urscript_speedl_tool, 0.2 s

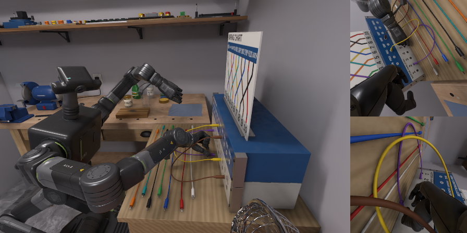R 138 488 694, 80 59 -7, 8 2 100, 12, tips 17 28 106, 18 66 108, 6 44 74, -10 40 66, -22 39 59. L 8 318 945, 61 56 56, -48 -30 82, 12, tips 17 -28 107, 18 -66 108, 7 -43 74, -10 -40 66, -21 -39 60. Base. Camera 513, -2 41 91, 100 4 0

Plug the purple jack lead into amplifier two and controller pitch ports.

speedl(in_tool([0.042, 0.006, 0.040, -0.06, -0.01, 0.03]), a=5) # right
rq_move(225) # right
set_thumb([0.000, 0.000, 0.000]) # right
set_index([0.000, 0.000, 0.000]) # right
set_middle([0.000, 0.000, 0.000]) # right
set_ring([0.000, 0.000, 0.000]) # right
set_little([0.000, 0.000, 0.000]) # right
speedl(in_tool([0.001, 0.002, -0.002, 0.00, 0.00, 0.00]), a=5) # left
rq_move(222) # left
set_thumb([0.000, 0.000, 0.000]) # left
set_index([0.000, 0.000, 0.000]) # left
set_middle([0.000, 0.000, 0.000]) # left
set_ring([0.000, 0.000, 0.000]) # left
set_little([0.000, 0.000, 0.000]) # left
set_base([0.000, 0.000, 0.00])
